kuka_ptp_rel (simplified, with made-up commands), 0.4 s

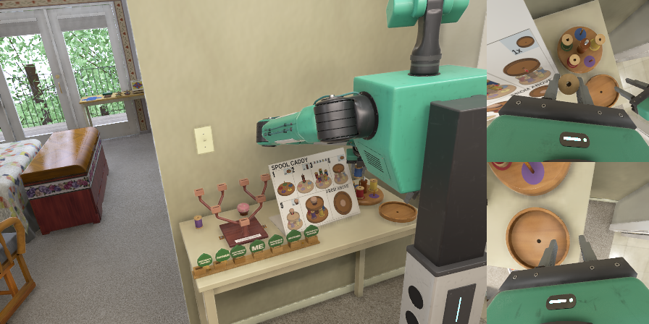R joints 1 56 -45 122 -154 62 33, 391 -270 53, 32 13 -94, 39 -92 1, 44. L joints 71 16 -102 114 -140 79 84, 469 -57 194, 41 -16 -90, -38 -92 -1, 33. Torso joints 786. Base. Camera -795 676 849, 91 -17 -38, -21 -97 -9

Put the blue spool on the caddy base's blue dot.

R: PTP_REL {A1 0.01, A2 -0.08, A3 -0.03, A4 0.02, A5 -0.10, A6 0.10, A7 0.03}
L: PTP_REL {A1 0.46, A2 -9.74, A3 3.04, A4 -16.70, A5 4.31, A6 -3.24, A7 -5.79}
L: GRIP(0.7)
